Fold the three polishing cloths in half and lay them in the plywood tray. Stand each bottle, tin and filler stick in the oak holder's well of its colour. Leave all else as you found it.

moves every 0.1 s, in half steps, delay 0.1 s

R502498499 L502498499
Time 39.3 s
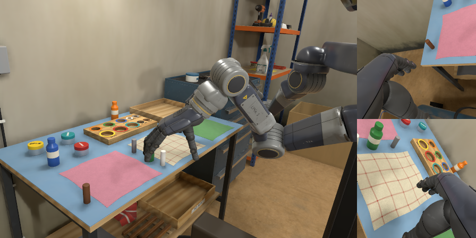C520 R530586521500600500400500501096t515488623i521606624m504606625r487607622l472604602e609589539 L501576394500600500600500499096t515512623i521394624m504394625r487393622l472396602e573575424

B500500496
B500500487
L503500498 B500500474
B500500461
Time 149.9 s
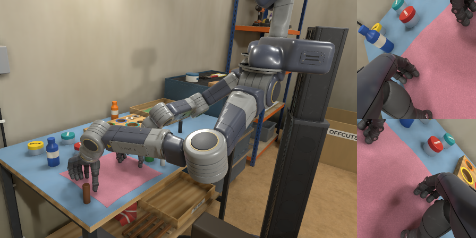C520 R461623463499600500407499536069t514503624i521585626m504588625r488584622l474583611e525580523 L435623428499600501564501424066t515496624i521417625m504411625r488417621l472421609e520564374

Ri500495500m500495500r500495500 Lt500494500i500505500r500505500l500505500
Rt500507501m500495500r500495500 Lt500494500i500505500m500505500r500505500l500505500
Rt500507501i500495500m500495500r500495500 Lt501494500i500505500m500505500r500505500l500505500
Ri500495500m500495500r500495500 Lt501494500i500505500m500505500r500505500l500505500
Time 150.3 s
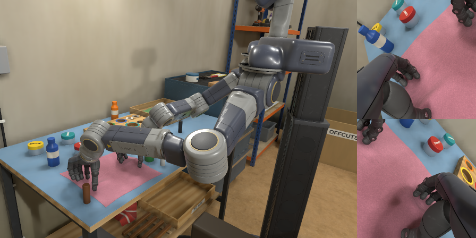C520 R461622463499600500407499536062t514505624i521580626m504584625r488578622l472590609e525580523 L435623428499600501564501423059t514492624i521423625m504414625r488423621l472428609e520564374

Rt501505500i500495500m500495500r500495500 Lt501494500i500505500m500505500r500505500l500505500
R500504504i500494500m500495500r500495500 Lt500493500i500505500m500505500r500505500l500505500
Ri500494500m500495500r500495500 Li500505500m500505500r500505500l500505500
Rt500506500i500494500m500495500r500495500 Lt500494500i500506500m500505500r500505500l500505500
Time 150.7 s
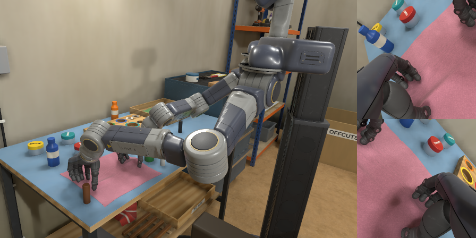C520 R461622463499600500407499536056t515506624i521576626m504578625r488572622l472590609e525580523 L435623428499600501564501424051t515488624i521427626m504418626r488430621l472434609e520564374

Ri500493500m500495500r500495500 Lt500494500i500506500m500505500r500504500l500505500
Rt500506500i500493499m500495500r500495500 Lt500494500i500507499m500505499r500505500l500505500
Rt500506500i499497499m500495500r500494500 Lt500494500i500503499m500506499r500504500l500505500
Rt500506500m500495500r500494500 Lt500494500m500505500r500504500l500505500
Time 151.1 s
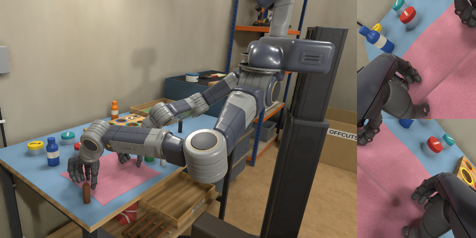C520 R461622463499600500407499537048t515509624i521571625m504572625r488565622l472590609e525580523 L435623428499600501564501424041t515484624i521431625m504424625r488436621l472441609e520564374

Rt500507500m500495500r500494500 Lt500494500m500504500r500505500l501505500
Rm500495500r500494500 Lt500494500m500504500l501505500
Rt501507500m500495500r500494500 Lt500493500m500505500r500505500l500505500
Rm500494500r500494500 Lt500493500r500505500l500505500
